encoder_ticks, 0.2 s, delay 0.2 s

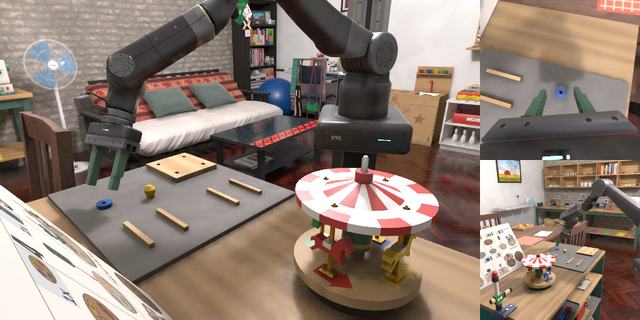R joints 45 69 47 26 42 127, 606 -533 65, 49 -7 -87, -15 -99 0, 54. Torso joints 491. Base. Camera 1096 -72 325, -89 -29 -34, -30 95 -3
2558,2834,2586,2348,2522,3499,54,491,0,0,2048

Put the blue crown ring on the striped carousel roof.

2556,2847,2580,2351,2516,3496,54,491,0,0,2048
